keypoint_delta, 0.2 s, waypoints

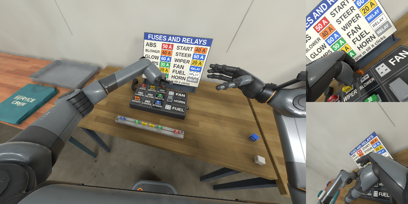R 227 243 326, -98 10 15, 16 5 99, 96, tips 17 -13 122, 29 106 123, 6 107 125, -18 107 121. L 61 496 568, 6 99 13, -29 14 -95, 2, tips 16 -37 123, 24 -56 125, 6 -56 124, -14 -43 56. Base. Camera 582, 0 76 65, 100 0 0

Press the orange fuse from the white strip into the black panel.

R500500500 L500500500501500504498501496t508462479i498523488m500518489r500500500 B500500500
